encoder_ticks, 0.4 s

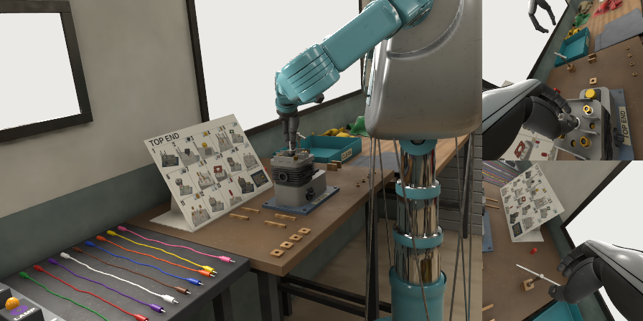R joints 15 62 -22 131 48 -69 28, 389 -270 273, 0 0 -100, 94 34 0, 29, tips 15 25 124, 21 69 125, 4 69 126. L joints 53 51 -80 120 56 -48 7, 355 110 195, -1 0 -100, -45 89 1, 13, tips 15 -33 124, 24 -61 126, 6 -61 125. Torso joints 508. Base. Camera -13 1304 498, 40 -88 -26, -92 -39 -10
2218,2758,1795,3537,2597,1259,2369,29,15,25,124,21,69,125,4,69,126,2652,2627,1138,3413,2680,1502,2127,13,15,-33,124,24,-61,126,6,-61,125,508,0,0,2048

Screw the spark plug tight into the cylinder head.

2217,2758,1795,3536,2596,1260,2368,29,15,24,124,21,69,125,4,69,126,2443,2509,1282,3518,2219,1119,2731,13,15,-34,124,24,-61,126,6,-60,125,509,0,0,2048
